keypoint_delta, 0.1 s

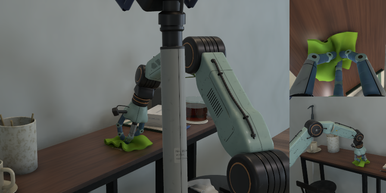R -68 522 1647, -31 94 15, -6 -18 98, 8, tips 0 -11 143, 11 6 143, -8 8 143. Camera 1539, 0 22 98, 100 1 0

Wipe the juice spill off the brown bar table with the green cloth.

R507503519500499507501501492t500516491i478488485m518486486
